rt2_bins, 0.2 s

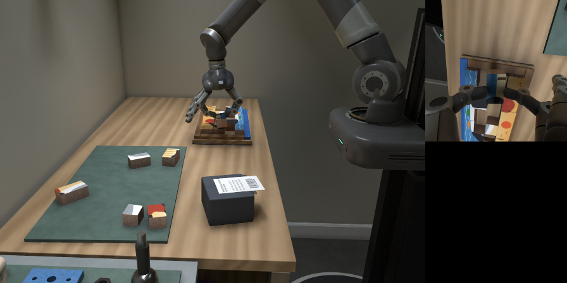R 497 -289 97, -7 -1 -100, 99 9 -7, 29, tips 0 -28 158, 30 115 164, 0 24 160, -30 116 164. Base. Camera 457 1046 527, 5 -93 -37, -100 -5 0

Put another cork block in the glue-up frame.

0 112 119 127 128 131 117 231 128 128 128 128 128 128 128 128 128 128 128 128 128 128 128
